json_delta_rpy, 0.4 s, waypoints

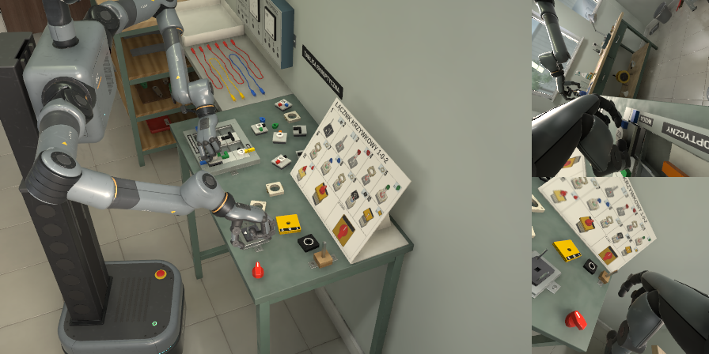R 541 -402 143, 17 -31 -93, 97 22 10, 39, tips 17 8 116, 27 84 117, 6 44 75, -13 40 67. L 414 67 40, 37 -17 -91, 19 98 -11, 9, tips 17 -27 108, 25 -63 109, 6 -44 67, -13 -42 59. Camera 538 -1415 1292, 2 74 -67, 100 -4 -1

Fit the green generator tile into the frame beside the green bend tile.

{"right": {"position": {"x": 0.1, "y": -0.2, "z": -0.1}, "rotation": {"roll": 0.0, "pitch": 0.0, "yaw": -0.4}, "grip": 0.40, "thumb": {"thumb_x": 0.1, "thumb_y": 0.0, "thumb_z": 0.0}, "index": {"index_x": -0.2, "index_y": 0.0, "index_z": 0.0}, "middle": {"middle_x": 0.0, "middle_y": 0.4, "middle_z": -0.7}, "ring": {"ring_x": -0.2, "ring_y": 0.0, "ring_z": -0.4}}, "left": {"position": {"x": 0.0, "y": 0.0, "z": -14.0}, "grip": 0.00, "thumb": {"thumb_x": 1.0, "thumb_y": -1.4, "thumb_z": -1.3}, "index": {"index_x": -0.5, "index_y": 5.1, "index_z": -2.2}, "middle": {"middle_x": 0.0, "middle_y": -0.5, "middle_z": -0.4}, "ring": {"ring_x": -0.2, "ring_y": -0.2, "ring_z": -0.2}}}
